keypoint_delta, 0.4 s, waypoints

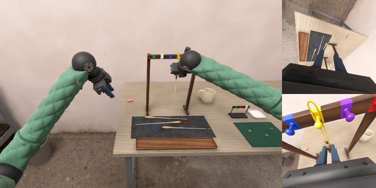R 209 345 761, -1 63 78, 100 -1 2, 13. L -147 378 602, 34 86 37, -19 -33 93, 32. Camera 665, 0 54 84, 100 0 0

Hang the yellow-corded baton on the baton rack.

R501536496512471520485472519 L500500500
